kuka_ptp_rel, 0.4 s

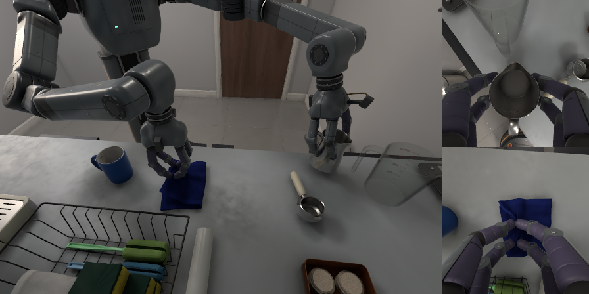R joints 47 29 -38 80 -132 105 158, 668 -160 62, 0 0 -100, 65 76 0, 0, tips 22 -8 176, 22 10 177, -22 11 177, -22 -10 177. L joints 86 14 -102 20 -84 63 -76, 921 228 99, 34 5 -94, 13 -99 0, 58, tips 22 37 175, 22 -40 176, -22 -42 176, -22 40 175. Torso joints 674. Camera 1064 -288 510, -58 44 -68, 62 78 -2

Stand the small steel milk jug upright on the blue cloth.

R: PTP_REL {A1 4.34, A2 -2.45, A3 2.92, A4 0.63, A5 1.23, A6 2.86, A7 1.32}
L: PTP_REL {A1 -0.01, A2 -0.06, A3 0.02, A4 -0.12, A5 0.02, A6 0.03, A7 -0.07}
L: GRIP(43.2)
